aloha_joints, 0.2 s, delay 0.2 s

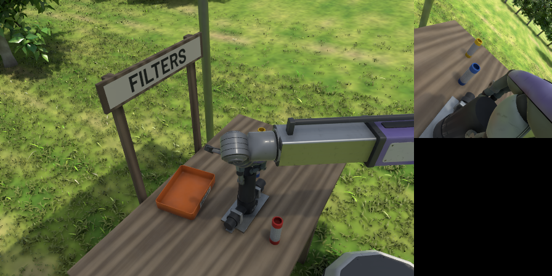R joints -29 92 203 -31 -112 119, 648 222 1021, 0 0 -100, -12 -99 0, 50, tips 15 16 122, 23 81 123, 6 80 123, -8 31 76, -18 32 69. Torso joints 703. Base. Camera 444 841 1688, 38 -69 -62, -89 -44 -5
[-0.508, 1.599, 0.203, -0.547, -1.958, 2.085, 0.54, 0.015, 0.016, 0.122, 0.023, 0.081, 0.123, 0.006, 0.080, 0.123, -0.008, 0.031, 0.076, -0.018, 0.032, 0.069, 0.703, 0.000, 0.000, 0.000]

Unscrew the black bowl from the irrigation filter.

[-0.516, 1.599, 0.191, -0.577, -1.901, 2.002, 0.36, 0.018, 0.047, 0.112, 0.022, 0.064, 0.121, 0.006, 0.059, 0.117, -0.008, 0.030, 0.071, -0.016, 0.030, 0.062, 0.703, 0.000, 0.000, 0.000]
